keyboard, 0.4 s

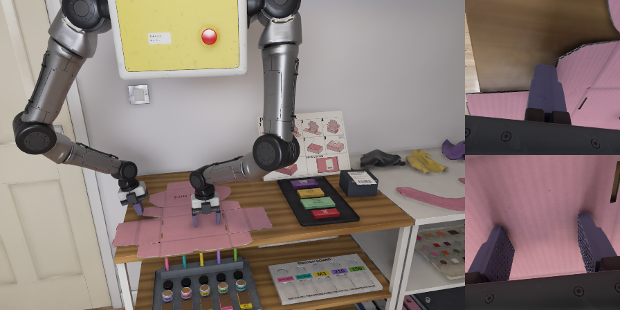R -115 662 1028, 0 100 0, 99 0 16, 70. L -373 650 1094, 20 98 3, 97 -20 16, 0. Base. Camera 677, -1 37 93, 100 3 0

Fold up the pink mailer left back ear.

L> d20 r26 w4 i1 l7
